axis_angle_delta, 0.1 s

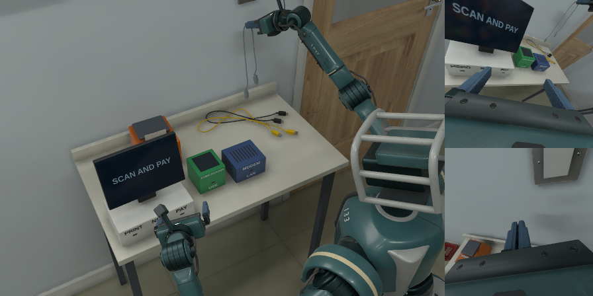R 743 -365 407, 91 -2 -41, -4 -100 -4, 3. L 475 289 221, 58 -70 -41, -67 -70 25, 110. Base. Camera -106 821 1182, 47 -56 -68, -78 -63 -2

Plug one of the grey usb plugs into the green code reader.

right position: 0.0 0.0 0.0; gripper: 0.0
base: 0.0 0.0 0.0
